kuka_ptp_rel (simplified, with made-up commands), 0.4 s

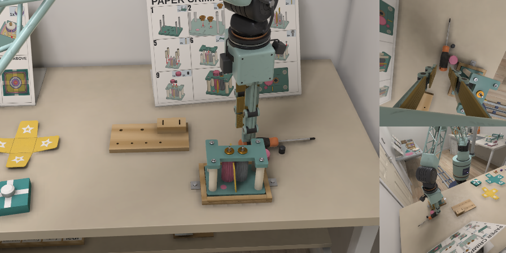R joints 48 48 80 -1 50 34, 642 -687 79, 1 -3 -100, -99 -15 0, 43. Torso joints 46. Base. Camera -322 -510 869, 77 -3 -63, -5 -100 0

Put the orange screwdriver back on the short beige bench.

PTP_REL {A1 -0.07, A2 -0.02, A3 0.03, A4 -0.04, A5 0.29, A6 0.17}
